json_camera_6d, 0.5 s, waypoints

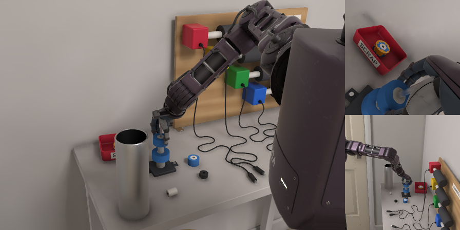R -35 67 1042, -2 90 45, -50 -40 77, 43, tips 13 10 105, 20 66 105, 5 65 106, -9 36 47, -18 35 43. Base. Camera 642, 2 -89 -45
{"arm": {"position": [-0.035, 0.067, 1.042], "rotation": [-0.867, 0.204, -0.454, -0.498, -0.396, 0.771], "gripper": 0.043, "thumb": [0.013, 0.010, 0.105], "index": [0.020, 0.066, 0.105], "middle": [0.005, 0.065, 0.106], "ring": [-0.009, 0.036, 0.047], "little": [-0.018, 0.035, 0.043]}, "base": [0.000, 0.000, 0.000]}

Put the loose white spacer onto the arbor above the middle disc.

{"arm": {"position": [-0.034, 0.044, 1.031], "rotation": [-0.867, 0.204, -0.454, -0.497, -0.396, 0.772], "gripper": 0.057, "thumb": [0.013, 0.004, 0.105], "index": [0.020, 0.074, 0.105], "middle": [0.005, 0.074, 0.106], "ring": [-0.009, 0.034, 0.051], "little": [-0.018, 0.033, 0.047]}, "base": [0.000, 0.000, 0.000]}
